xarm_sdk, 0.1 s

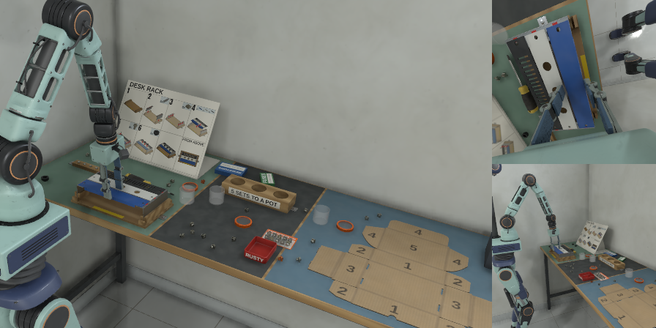R 423 8 86, 13 0 -99, -99 1 -13, 48. Base. Camera -780 -921 962, 83 33 -45, 41 -91 9
arm.set_servo_cartesian([423.0, 7.7, 85.9, -172.5, -0.1, -90.7])
arm.set_gripper_position(296)
base.move(0.0, 0.0, 0.0)

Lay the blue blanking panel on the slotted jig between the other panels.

arm.set_servo_cartesian([425.8, 7.8, 85.1, -172.4, -0.1, -90.7])
base.move(0.0, -0.1, 0.0)
